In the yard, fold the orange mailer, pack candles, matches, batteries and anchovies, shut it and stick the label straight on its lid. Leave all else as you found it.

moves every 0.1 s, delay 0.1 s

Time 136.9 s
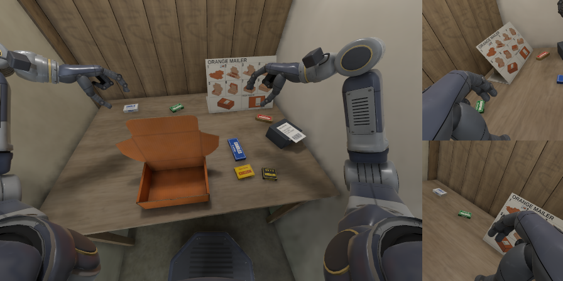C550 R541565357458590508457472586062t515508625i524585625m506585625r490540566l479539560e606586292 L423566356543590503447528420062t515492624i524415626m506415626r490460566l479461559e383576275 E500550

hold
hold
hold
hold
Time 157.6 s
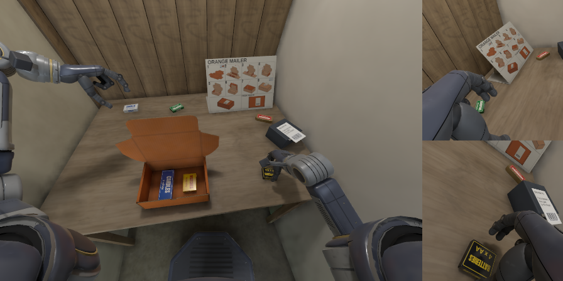C550 R566633323500600500514500599070t515502625i524588626m506587626r490540566l479539559e601618238 L423567356543590503447528420062t515492624i524415626m506415626r490460566l479461559e383575275 E500550

R500516499t500502500i500495500m500495500e497502489
R500509499t500502500i500496500m500495500
R501502499t500503500i500495500m500495500
Ri500495500m500495500
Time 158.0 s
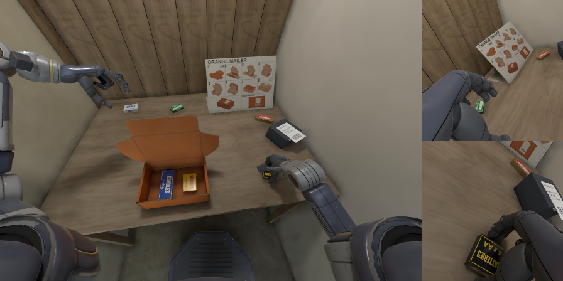C550 R566639323500600500514500599062t515505625i524583626m506581626r490540566l479539559e600618235 L423567356543590503447528420062t515492624i524415626m506415626r490460566l479461559e383576275 E500550

Rt500502500i500495500m500494500
Rt500503500i500495500m500494500
Ri500495500m500494500
Rt500503500i500495500m500494500
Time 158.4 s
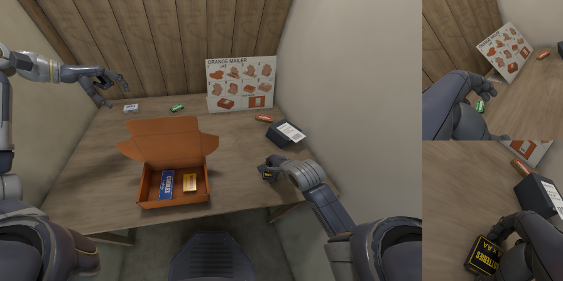C550 R566639323500600500514500599052t515508625i524576626m506574626r490540566l479539559e600618235 L423567356543590503447528420062t515492624i524415626m506415626r490460566l479461559e383576275 E500550

Rt499499500i500495500m500499500
Ri500494500m500500499
Ri500499500m500497499
Rt501506500i500499500m500495499r500500499
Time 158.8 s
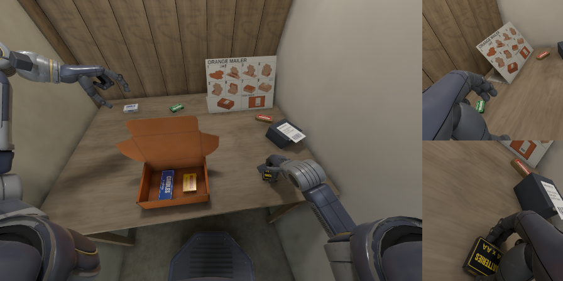C550 R566639323500600500514500599050t515506625i524571626m506572625r490540566l479539559e600618235 L423567356543590503447528420062t515492624i524415626m506415626r490460566l479461559e383576275 E500550

Rt501512499i499497499m500494498r500500497l500500498
Rt501514499i499496499m500494498
Ri499495499r500500497l501500497
Rt500513499i500494499m500492498r500500497
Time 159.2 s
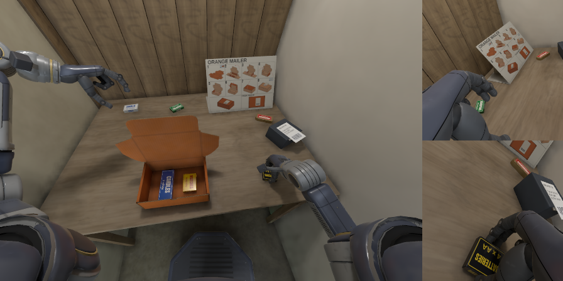C550 R566639323500600500514500599048t516509625i523571626m506571625r490540563l479539557e600618235 L423567356543590503447528420062t515492624i524415626m506415626r490460566l479461559e383576275 E500550

Rr500500497l501501497
Rr500500497
hold
Rr500501497l500500498
R500497499
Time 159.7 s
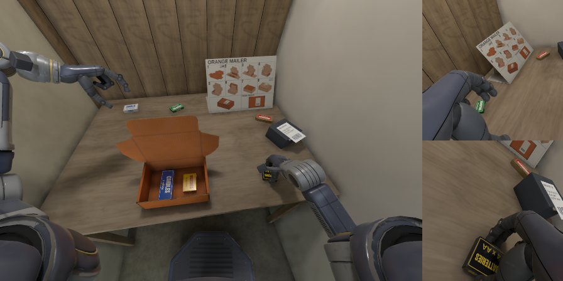C550 R566639323500600500514500599048t515508624i524571626m507571625r490540560l479540554e600618235 L423567356543590503447528420062t515492624i524415626m506415626r490460566l479461559e383576275 E500550

R500483499
R501466499501499500500t501513499r499501499l500501498
R501454499500494500500
R498448499500488500500e524479537
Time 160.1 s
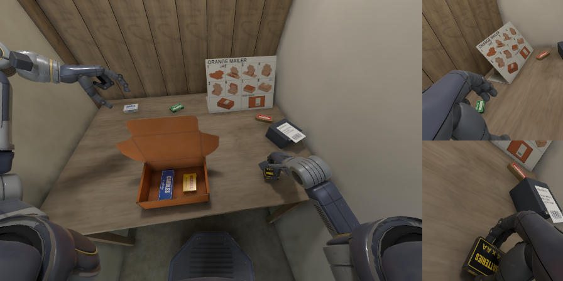C550 R566626323500600500511500599048t516508624i524571626m507570625r490541557l479541551e603616243 L423567356543590503447528420062t515492624i524415626m506415626r490460566l479461559e383576275 E500550

R487451497500479500500r500501499l500501499e526473537
R475460495500472500500e521473534
R464476493500468500500
R458491492500467500500r500501499
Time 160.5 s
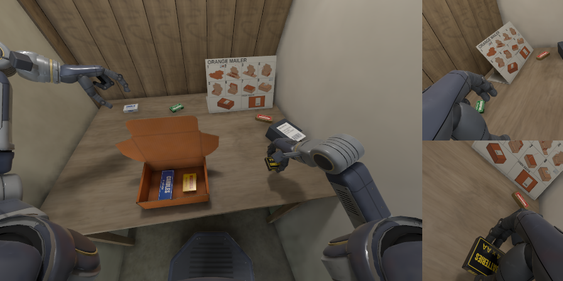C550 R556610321501600500472500596048t516508624i524571626m507570625r490542556l478542551e612606257 L423567356543590503447528420062t515492624i524415626m506415626r490460566l479461559e383576275 E500550

R456499492500466501500
R457500492500466501500
R459500493500467501500
R459499493500467500500e493491532
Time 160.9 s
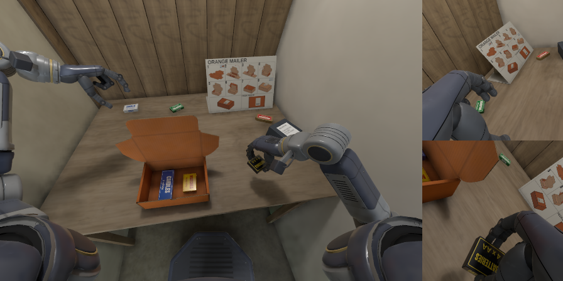C550 R537610318500600500429500570048t516508624i524571626m507570625r490543556l478542551e610604268 L423567356543590503447528420062t515492624i524415626m506415626r490460566l479461559e383576275 E500550

R458499494500467500500e490488536
R456500494500466501500e485489538
R453500494500467501500
R451499494500468501500
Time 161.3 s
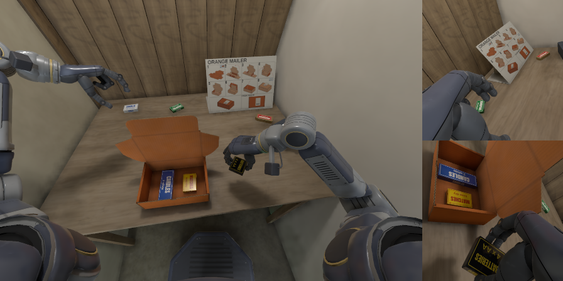C550 R517609316500600500404500526048t516508624i524571626m507570625r490543556l478542551e603599285 L423567356543590503447527420062t515492624i524415626m506415626r490460566l479461559e383575275 E500550

R448499493500471500500
R446500493500476500500
R446500493500486501500e460487533
R448502493
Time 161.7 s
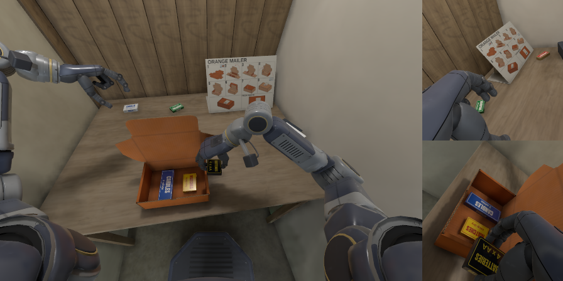C550 R497609313501600500400501493047t516508624i524571626m507570625r490543556l478542551e586593302 L423567356543590503447527420062t515492624i524415626m506415626r490460566l479461559e383575274 E500550

R456515494
R466530495
R482541497
R496545499e502522486
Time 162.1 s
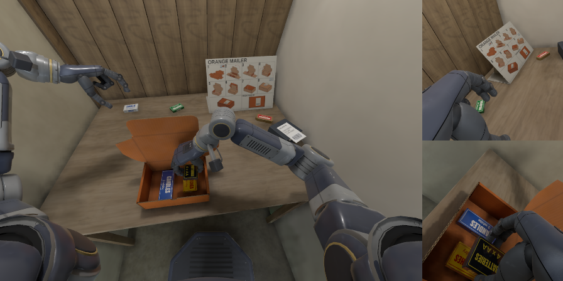C550 R479621311500600500400500491047t516508624i524571626m507570625r490543556l478542551e576597305 L423567356543590503447528420062t515492624i524415626m506415626r490460566l479461559e384576274 E500550

R502538500
R502527499
R502514499
R501504499
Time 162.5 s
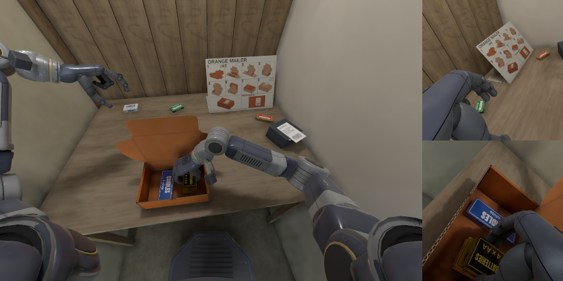C550 R479633311500600500400500492047t516508624i524571626m507570625r490543556l478542551e577603300 L423567356543590503447528420062t515492624i524415626m506415626r490460566l479461559e383575275 E500550

hold
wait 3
Rt500506500i500497499m500496499
R501498499t500499500i500499500m500499500
R501496499t500499500i500502500m500502500
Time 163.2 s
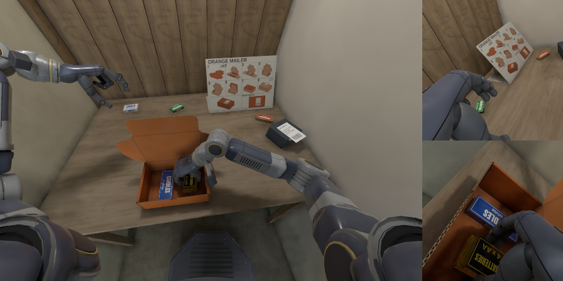C550 R479634311500600500400500492048t516507624i524571625m507570625r490543556l478542551e577603300 L423567356543590503447528420062t515492624i524415626m506415626r490460566l479461559e384575275 E500550

R501493499t500498500i500503500m500503500
R501481499t500497500i500505500m500504500
R501467499t500494500i500512500m500512500r500499502l500499501
R505456499t500487500i500520500m500521500r500498506l501498505e498476516
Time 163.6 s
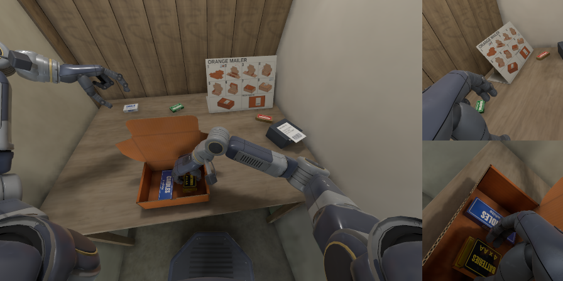C550 R479628311500600500400500492056t516504624i524575626m507574626r490543556l478542551e577599303 L423567356543590503447528420062t515492624i524415626m506415626r490460566l479461559e384575275 E500550

R511453500t499492500r500499505l500499504
R527463502500502500500t499498500r500499503l501498504
R543478504500505500500t499505500r500500502l500499504
R552491504500509500500t500504500r500500502l501499504
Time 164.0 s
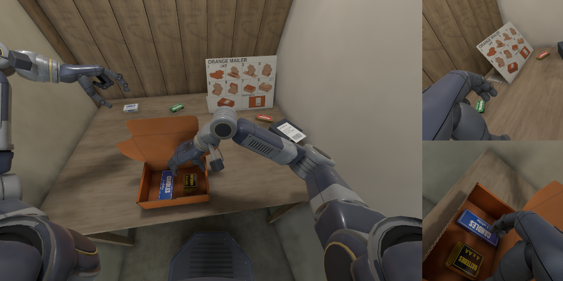C550 R490610313500600501400500495082t515497625i524594626m507594626r490541561l479539556e584593304 L423567356543590503447528420062t515492624i524415626m506415626r490460566l479461559e384575275 E500550

R554497504500513500500r500500502e541508470
R554500505500516499500r500500502e539508466
R554500505500518499500r500500502l500500501e536509462
R554500506500520500500r500500502e532510458
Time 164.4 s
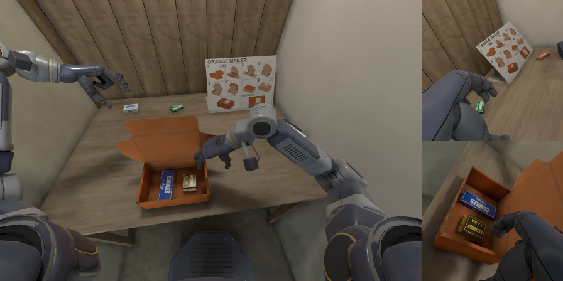C550 R510610315500600501401500515080t515499625i524594625m507594626r490541564l479539559e601598288 L423567356543590503447528420062t515492624i524415626m506415626r490460566l479461559e383576275 E500550

R553500508500521500500
R549500516499522500500
R544500526499524499500r500500501
R536501536500525499500
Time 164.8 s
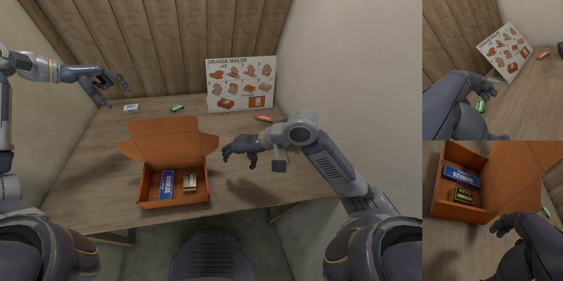C550 R534610323499600500414500550080t515499625i524594625m507594626r490541566l479539559e609601273 L423567356543590503447528420062t515492624i524415626m506415626r490460566l479461559e383576275 E500550

R529501544500525499500e505494501
R525501547500526500500e501491509
R523501547501526500500e499492512
R523501547501526500500
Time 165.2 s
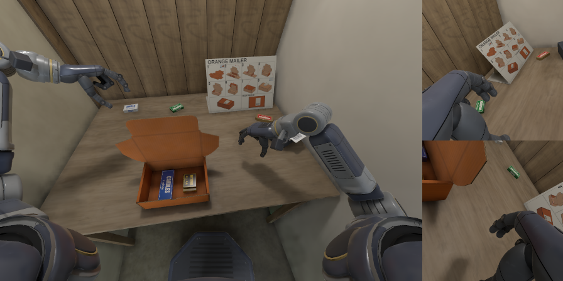C550 R545610340500600500435500576080t515499625i524594625m507594626r490541566l479539559e610599275 L423567356543590503447528420062t515492624i524415626m506415626r490460566l479461559e383576275 E500550

R523501547501526499500
R523500548501526499500
R523501548501525500500
R523501547501524500500e492486522
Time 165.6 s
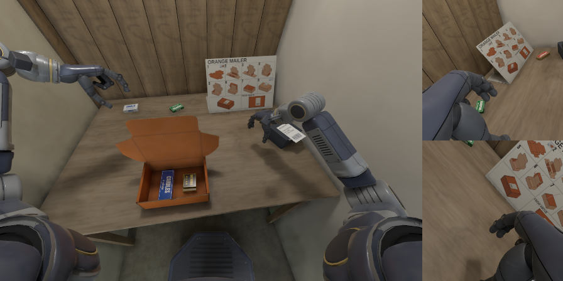C550 R557611363500600500474500596080t515499625i524594625m507594626r490541566l479539559e607595283 L423567356543590503447528420062t515492624i524415626m506415626r490460566l479461559e383576275 E500550

R523501547501524500500e490484524
R523500548501523500500e487484526
R523500548501521500500e484483527
R523501548501519499500
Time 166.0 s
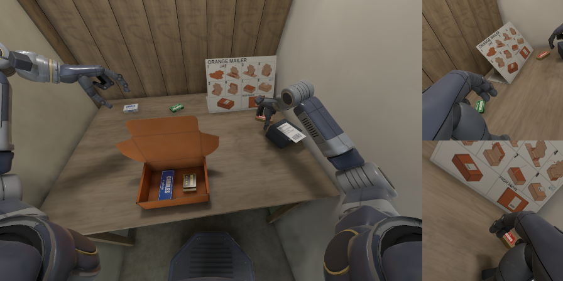C550 R567612384499600500508501600080t515499625i524594625m507594626r490541566l479539559e602588294 L423567356543590503447528420062t515492624i524415626m506415626r490460566l479461559e383575274 E500550

R523503548501517499500
R522507546501515500500
R521512544501512500500
R518516539501507499500
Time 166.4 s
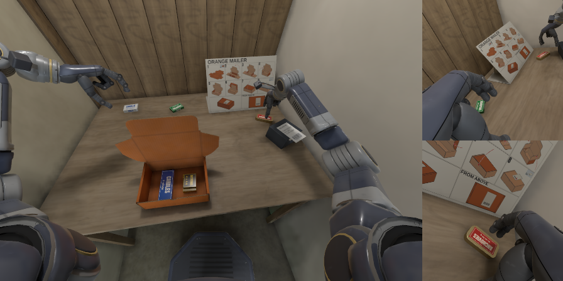C550 R576614402499600499528501596080t515499625i524594625m507594626r490541566l479539559e592580305 L423567356543590503447528420062t515492624i524415626m506415626r490460566l479461559e383576274 E500550

R514517531
R507511517
hold
hold
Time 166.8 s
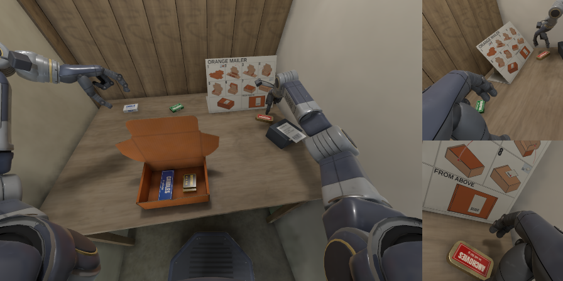C550 R581620413500600499532501595080t515499625i524594625m507594626r490541566l479539560e584577310 L423567356543590503447528420062t515492624i524415626m506415626r490460566l479461559e383576274 E500550

hold
hold
hold
hold
R499499499
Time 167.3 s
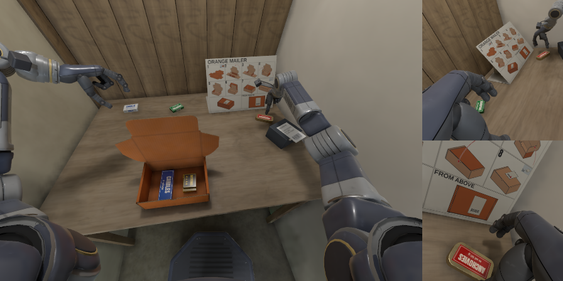C550 R581620413500600500532500595080t515499625i524594625m507594626r490541566l479539560e584577310 L423567356543590503447528420062t515492624i524415626m506415626r490460566l479461559e383576274 E500550

hold
hold
hold
R502509498500501500500t500504500i500495500m499495500
R503519499
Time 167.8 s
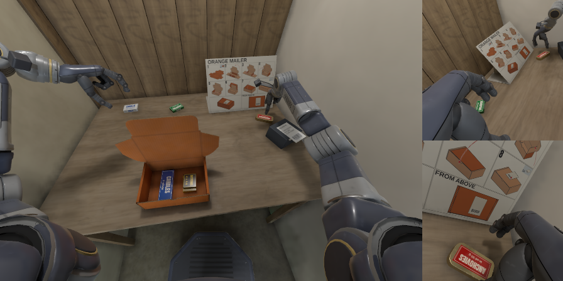C550 R581620413500600500532500595079t515500625i524594625m507594626r490541566l479539560e584578310 L423567356543590503447528420062t515492624i524415626m506415626r490460566l479461559e383576274 E500550

R503524499t500504500i500495500m500495500
R503524499500501501500t500504500i500495500m500495500
R503523499t500504500i500495500m500495500
R502522498500500500500t500504500i500495500m500495500
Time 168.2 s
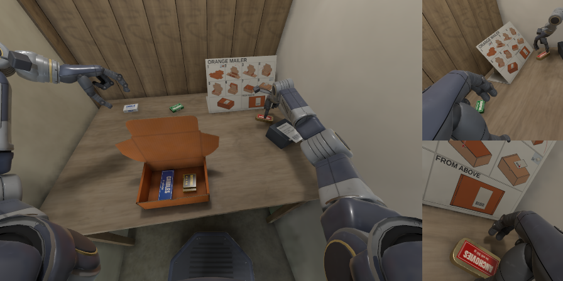C550 R582631413499600500533500594067t515505625i524587625m506587626r490541566l479539560e582581309 L423567356543590503447528420062t515492624i524415626m506415626r490460566l479461559e383576274 E500550

R501520498t500504500i500495500m500495500
R500516499t500504500i500495500m500495500
R500509498t500504500i500495500m500495500
R501503498t500504500i500495500m500495500
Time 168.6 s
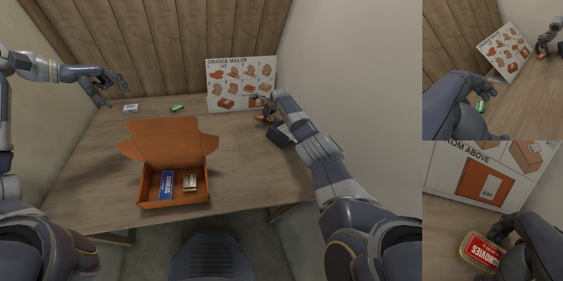C550 R582639413500600500533501594056t515510625i524580625m506581626r490541566l479539560e580584309 L423567356543590503447528420062t515492624i524415626m506415626r490460566l479461559e383576274 E500550

Rt500504500i500495500m500495500
Rt500504500i500495500m500494500
Rt500504500i500494500m500495500
Rt500499500i500494500m500494500
